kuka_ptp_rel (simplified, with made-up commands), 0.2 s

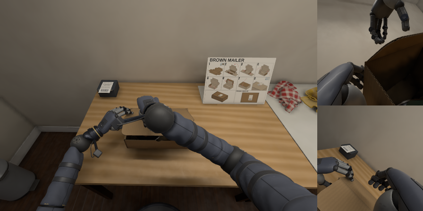R joints 41 7 -57 122 4 -100 50, 462 63 1039, 21 11 -97, 94 26 23, 68, tips 15 5 124, 21 88 125, 4 88 125, -13 89 122, -27 87 110. L joints -3 20 -1 97 111 -43 -80, 523 151 929, 51 -67 -55, -48 31 -82, 56, tips 14 -12 124, 21 -85 126, 4 -81 125, -12 -77 122, -27 -79 109. Torso joints 759. Base. Head 0 48. Camera 129 1 1469, 67 0 -74, 0 -100 0

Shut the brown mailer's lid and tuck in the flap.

R: PTP_REL {A1 -0.38, A2 -0.30, A3 1.19, A4 -1.79, A5 3.32, A6 -0.58, A7 0.84}
L: PTP_REL {A1 0.07, A2 0.10, A3 0.06, A4 -0.06, A5 0.05, A6 -0.07, A7 0.07}
L: GRIP(54.7)
